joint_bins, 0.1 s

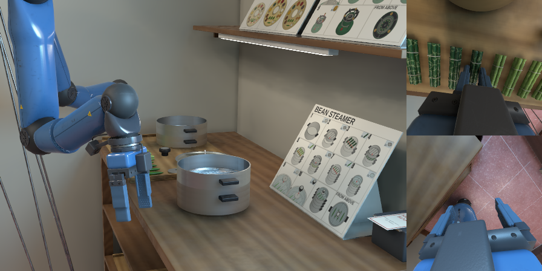R joints 60 -4 123 0 -108 -24, 251 -515 151, 9 -15 -98, -60 -80 7, 94. L joints 43 15 77 7 -84 -44, 444 522 27, 17 0 -98, -1 -100 0, 24. Torso joints 772. Base. Camera 39 -1585 559, 31 92 -23, 95 -32 1

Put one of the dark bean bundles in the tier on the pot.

128 128 128 128 128 128 255 127 127 136 128 121 130 58 128 128 128 128
